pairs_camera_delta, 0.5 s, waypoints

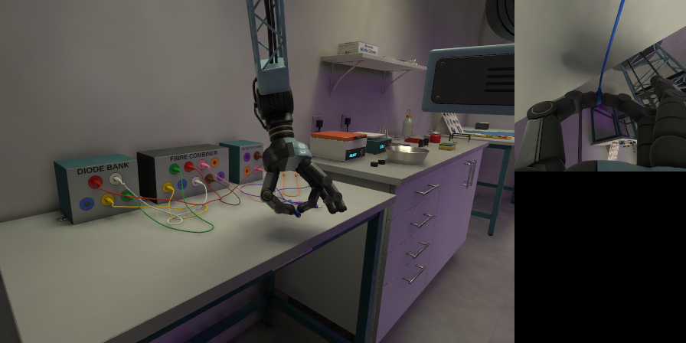R 93 94 718, 18 97 -18, 98 -16 11, 4, tips 0 -16 158, 30 94 176, 0 11 161, -30 94 176. Camera 330, 2 -97 -24

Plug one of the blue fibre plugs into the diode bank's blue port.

position x=-59 y=+13 z=-37 rotation rx=-0.2 ry=+11.5 rz=+3.0 grip=-4 thumb thumb_x=+0 thumb_y=+22 thumb_z=-16 index index_x=+0 index_y=+0 index_z=+0 middle middle_x=+0 middle_y=-32 middle_z=-26 ring ring_x=+0 ring_y=+0 ring_z=+0
